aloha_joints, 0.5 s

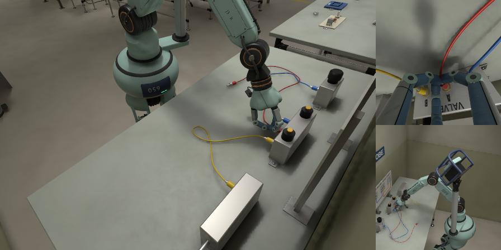R joints -22 37 95 -24 16 -14, 586 228 889, 43 10 -90, 47 82 32, 0, tips 0 0 133, 8 8 133, -12 1 132. Torso joints 269. Camera 940 -205 1430, -66 26 -71, 42 90 -6
[-0.383, 0.649, 1.652, -0.422, 0.275, -0.249, 0.00, 0.000, 0.000, 0.133, 0.008, 0.008, 0.133, -0.012, 0.001, 0.132, 0.269]

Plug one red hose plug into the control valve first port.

[-0.385, 0.646, 1.655, -0.426, 0.276, -0.246, 0.12, 0.000, -0.017, 0.133, 0.015, 0.009, 0.132, -0.015, 0.009, 0.132, 0.269]
